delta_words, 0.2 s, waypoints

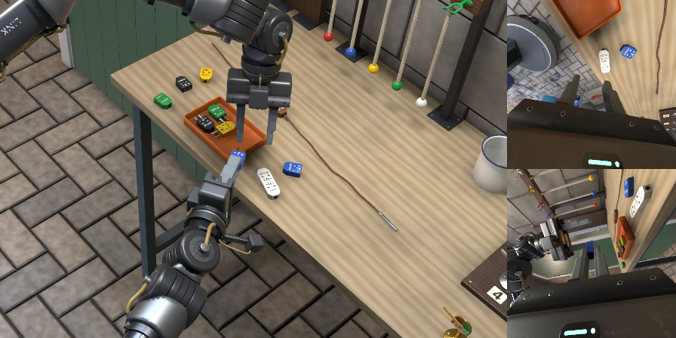R 38 1045 930, 31 0 95, 0 100 0, 12. L 75 1042 1005, -1 96 -28, 100 0 -5, 42. Camera 1163, 5 75 66, 100 -7 0

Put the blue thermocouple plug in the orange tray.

R right 0 tipaway 0 close 12 L left 9 up 6 near 3 cw 10
